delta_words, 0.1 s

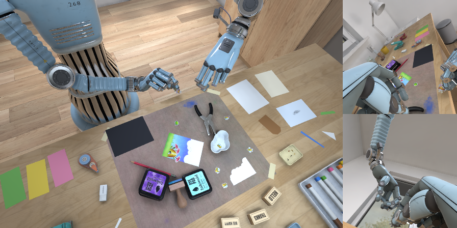R 38 603 481, 81 21 -54, 17 -98 -12, 0, tips 18 82 126, 19 93 127, 6 71 80, -10 65 58, -22 62 51. L 143 523 447, 2 100 3, 55 -4 83, 12, tips 16 -75 126, 25 -103 128, 7 -103 127, -9 -63 72, -20 -61 63. Camera 641, 3 86 51, 100 -4 0

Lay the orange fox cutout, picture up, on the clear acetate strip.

R right 0 tipaway 0t498508497i501490497m500499497r500501500l501500500 L right 0 open 1t500501500i500500500m500499500r500500500l501500500
